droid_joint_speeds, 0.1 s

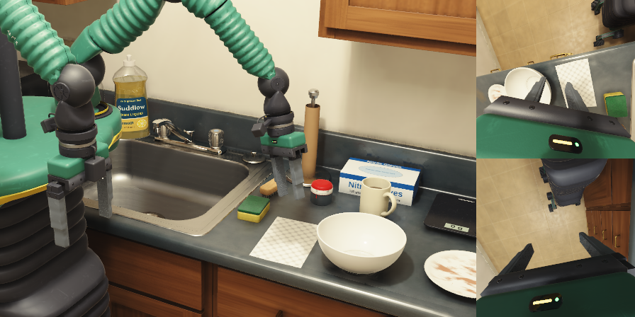R joints 3 4 11 135 -1 41 9, 347 -157 1193, 0 0 -100, 0 100 0, 110. L joints 14 41 -7 101 27 29 24, 551 328 1097, 25 -7 -97, -88 41 -25, 47. Torso joints 857. Base. Camera 1058 -958 1782, -41 82 -40, 89 46 2

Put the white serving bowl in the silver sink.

[0.00, -0.02, 0.00, 0.02, 0.01, 0.00, -0.01, 0.00, 0.12, 0.38, -0.03, -0.38, 0.27, -0.08, 0.31, 0.57, 0.000, 0.000, 0.000, 0.00]
